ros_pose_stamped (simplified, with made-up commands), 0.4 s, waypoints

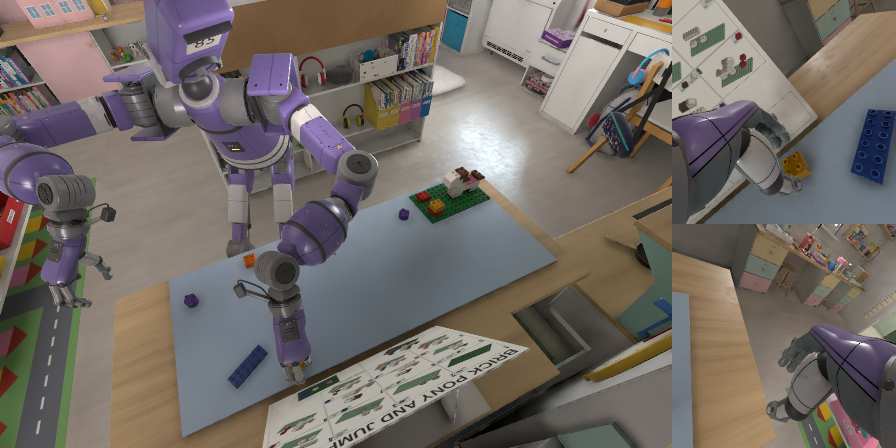R 556 -180 161, 0 0 -100, 95 -30 0, 51, tips 14 14 124, 23 80 126, 7 80 125, -10 40 66. L 661 263 53, 0 0 -100, -96 -28 0, 51, tips 15 -14 125, 24 -80 125, 6 -80 125, -10 -41 66. Base. Camera 861 402 753, -64 -7 -77, -4 100 -5
right_pose: {position: {x: 0.5561, y: -0.1803, z: 0.1613}, orientation: {x: 0.805, y: 0.593, z: 0.002, w: 0.001}}
right_gripper: {position: 0.0510}
right_thumb: {thumb_x: 0.0145, thumb_y: 0.0137, thumb_z: 0.1240}
right_index: {index_x: 0.0233, index_y: 0.0798, index_z: 0.1255}
right_middle: {middle_x: 0.0066, middle_y: 0.0795, middle_z: 0.1253}
right_ring: {ring_x: -0.0100, ring_y: 0.0402, ring_z: 0.0661}
left_pose: {position: {x: 0.6612, y: 0.2634, z: 0.0526}, orientation: {x: -0.801, y: 0.599, z: 0.000, w: 0.003}}
left_gripper: {position: 0.0507}
left_thumb: {thumb_x: 0.0149, thumb_y: -0.0141, thumb_z: 0.1247}
left_index: {index_x: 0.0240, index_y: -0.0798, index_z: 0.1254}
left_middle: {middle_x: 0.0064, middle_y: -0.0798, middle_z: 0.1253}
left_ring: {ring_x: -0.0101, ring_y: -0.0405, ring_z: 0.0660}
base: {forward: 0.0000, left: 0.0000, turn_left: 0.000}

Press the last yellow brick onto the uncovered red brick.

right_pose: {position: {x: 0.5560, y: -0.1804, z: 0.1620}, orientation: {x: 0.807, y: 0.590, z: -0.001, w: 0.000}}
right_gripper: {position: 0.0516}
right_thumb: {thumb_x: 0.0146, thumb_y: 0.0130, thumb_z: 0.1240}
right_middle: {middle_x: 0.0065, middle_y: 0.0797, middle_z: 0.1254}
right_ring: {ring_x: -0.0099, ring_y: 0.0402, ring_z: 0.0662}
left_pose: {position: {x: 0.6593, y: 0.2647, z: 0.0341}, orientation: {x: -0.801, y: 0.598, z: 0.000, w: 0.003}}
left_gripper: {position: 0.0400}
left_thumb: {thumb_x: 0.0150, thumb_y: -0.0205, thumb_z: 0.1247}
left_index: {index_x: 0.0240, index_y: -0.0748, index_z: 0.1254}
left_middle: {middle_x: 0.0064, middle_y: -0.0746, middle_z: 0.1253}
left_ring: {ring_x: -0.0101, ring_y: -0.0405, ring_z: 0.0661}
base: {forward: 0.0000, left: -0.0003, turn_left: -0.001}
